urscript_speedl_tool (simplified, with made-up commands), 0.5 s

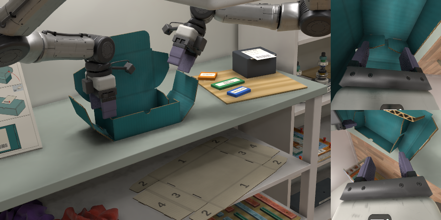R 17 444 1396, -43 81 -40, 42 57 71, 57. L -202 528 1292, 0 100 0, 49 0 -87, 74. Base. Camera 603, -2 39 92, 100 5 0

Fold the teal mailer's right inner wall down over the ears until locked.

right: speedl(in_tool([-0.013, 0.091, -0.047, 0.26, 0.26, 0.59]), a=5)
right: rq_move(100)
left: speedl(in_tool([0.001, -0.001, 0.000, 0.00, 0.00, 0.00]), a=5)
left: rq_move(54)
set_base([0.000, 0.000, 0.000])
